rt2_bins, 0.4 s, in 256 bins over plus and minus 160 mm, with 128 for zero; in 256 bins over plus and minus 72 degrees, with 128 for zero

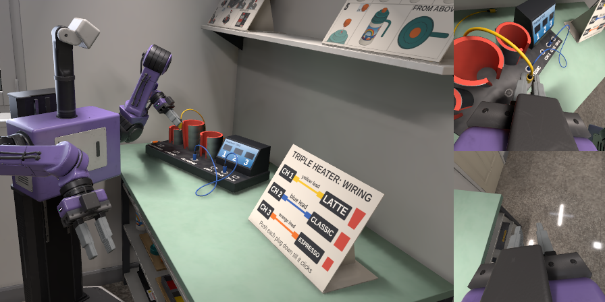R 658 -328 190, 68 -11 -73, -16 -99 0, 30. L 89 515 198, 75 16 -65, 36 -91 20, 14. Base. Camera 1309 -805 688, -55 77 -32, 80 60 6

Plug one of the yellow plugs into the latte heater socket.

0 128 128 128 128 128 128 173 113 138 80 140 131 119 255 128 128 128
